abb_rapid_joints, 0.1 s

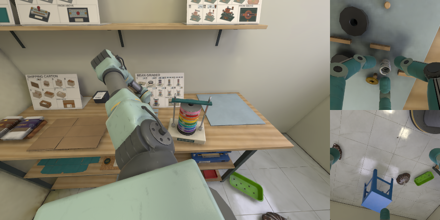R joints -46 85 76 115 -155 164 63, 281 -517 321, 0 0 -100, 42 91 0, 140, tips 0 -79 146, 67 39 146, -68 39 147. L joints 48 112 -106 95 -81 40 -17, 85 672 32, 0 0 -100, 92 39 0, 32, tips 0 24 147, 21 -12 147, -21 -12 147. Torso joints 403. Base. Head 74 41. Camera 46 82 646, 21 72 -66, 96 -28 0
T_ROB_R: MoveAbsJ [-46.3,85.1,76.2,114.6,-155.0,164.4,62.7], vmax, fine, tool0;
T_ROB_R: g_MoveTo 139.8;
T_ROB_R: Set_thumb [0.0,-78.5,146.3];
T_ROB_R: Set_index [67.0,38.6,146.3];
T_ROB_R: Set_middle [-67.5,38.7,146.5];
T_ROB_L: MoveAbsJ [47.6,111.7,-106.4,94.7,-80.9,39.6,-17.1], vmax, fine, tool0;
T_ROB_L: g_MoveTo 32.3;
T_ROB_L: Set_thumb [0.0,24.2,147.0];
T_ROB_L: Set_index [20.8,-12.0,146.7];
T_ROB_L: Set_middle [-21.0,-12.1,146.5];
Set_torso [402.9];
Set_base [0.0,0.0,0.0];
Set_head [73.6,40.9];

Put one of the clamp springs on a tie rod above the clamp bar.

T_ROB_R: g_MoveTo 139.6;
T_ROB_R: Set_thumb [0.0,-78.6,146.9];
T_ROB_R: Set_index [67.1,38.7,146.2];
T_ROB_R: Set_middle [-67.6,38.7,146.9];
T_ROB_L: MoveAbsJ [47.5,111.7,-106.4,94.8,-80.9,39.6,-17.0], vmax, fine, tool0;
T_ROB_L: g_MoveTo 30.8;
T_ROB_L: Set_thumb [0.0,21.8,147.0];
T_ROB_L: Set_index [18.8,-11.0,146.7];
T_ROB_L: Set_middle [-19.0,-11.1,146.5];
Set_head [73.5,40.9];
